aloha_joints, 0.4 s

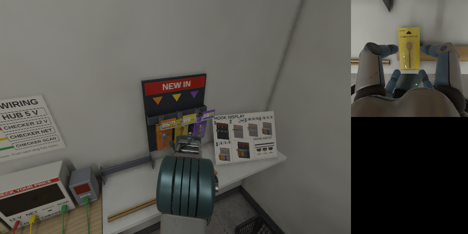R joints -73 80 15 109 -12 40 113, 540 167 109, 29 13 -95, -32 -92 -22, 82, tips 0 -51 158, 50 0 157, 0 51 157, -51 0 158. Torso joints 581. Base. Camera 31 164 728, 87 1 -50, 1 -100 0
[-1.283, 1.401, 0.258, 1.905, -0.213, 0.690, 1.974, 0.51, 0.000, -0.051, 0.158, 0.050, 0.000, 0.157, 0.000, 0.051, 0.157, -0.051, 0.000, 0.158, 0.581, 0.000, 0.000, 0.000]

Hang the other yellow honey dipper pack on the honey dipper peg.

[-1.280, 1.353, 0.324, 1.821, -0.144, 0.799, 1.972, 0.51, 0.000, -0.051, 0.158, 0.050, 0.000, 0.157, 0.000, 0.051, 0.157, -0.051, 0.000, 0.158, 0.580, 0.000, 0.000, 0.000]
